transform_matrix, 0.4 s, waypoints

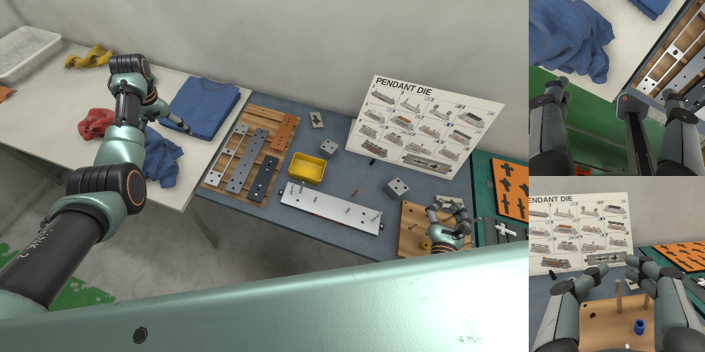R 322 -619 129, 81 -58 -7, -58 -81 0, 22, tips 0 -20 145, 12 19 146, -12 19 146. L 657 237 218, 0 0 -100, 0 -100 0, 126, tips 0 75 145, 12 -74 147, -12 -74 147. Base. Camera 120 -11 807, 50 -7 -87, -14 -99 0
right matrix: 0.057 -0.581 0.812 0.322 -0.042 -0.814 -0.579 -0.619 0.997 -0.001 -0.071 0.129; gripper: 0.022; thumb: 0.000 -0.020 0.145; index: 0.012 0.019 0.146; middle: -0.012 0.019 0.146
left matrix: 1.000 0.000 -0.002 0.657 0.000 -1.000 0.002 0.237 -0.002 -0.002 -1.000 0.218; gripper: 0.126; thumb: 0.000 0.075 0.145; index: 0.012 -0.074 0.147; middle: -0.012 -0.074 0.147
base: 0.000 0.000 0.000

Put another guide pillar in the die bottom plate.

right matrix: 0.050 -0.589 0.806 0.322 -0.042 -0.808 -0.588 -0.620 0.998 -0.005 -0.065 0.085; index: 0.012 0.018 0.147; middle: -0.012 0.018 0.147
left matrix: 1.000 0.000 -0.003 0.657 0.000 -1.000 0.001 0.237 -0.003 -0.001 -1.000 0.218
